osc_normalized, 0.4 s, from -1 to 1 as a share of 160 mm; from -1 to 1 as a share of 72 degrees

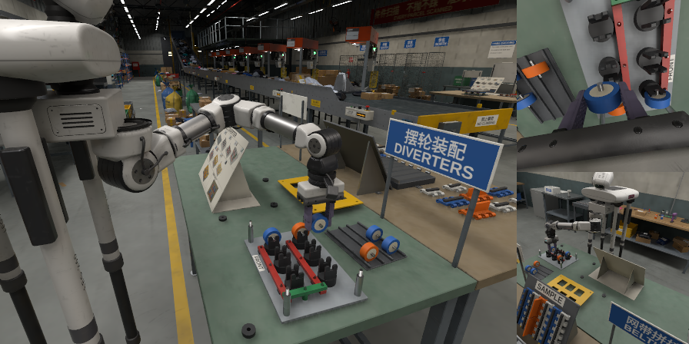R 696 -113 127, 1 1 -100, -100 -2 -1, 49. Base. Camera 350 -702 534, 27 89 -36, 96 -29 -1

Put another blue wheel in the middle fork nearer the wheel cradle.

[-0.057, -0.026, -0.107, 0.000, 0.000, 0.000, 0.30, 0.000, 0.000, 0.000]
